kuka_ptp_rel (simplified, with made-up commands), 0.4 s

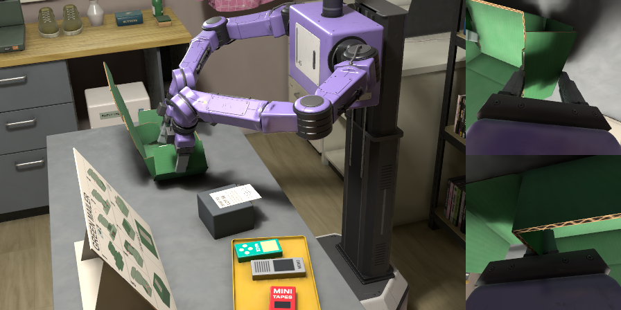R joints 78 36 87 97 -100 -83 91, 581 -115 21, 42 1 -91, -1 100 0, 6. L joints 80 47 96 90 -63 -82 65, 576 160 84, 14 -35 -93, 1 94 -35, 65. Torso joints 722. Base. Camera 809 1724 923, -22 -86 -47, -96 27 -5

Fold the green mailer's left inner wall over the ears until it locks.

R: PTP_REL {A1 0.02, A2 -0.01, A3 0.01, A4 0.09, A5 -0.01, A6 -0.10, A7 0.11}
R: GRIP(0.0)
L: PTP_REL {A1 -1.95, A2 2.56, A3 3.82, A4 2.21, A5 4.44, A6 6.78, A7 -4.38}
L: GRIP(94.0)
SET_base({forward 0.0, left 0.0, turn_left -0.07})
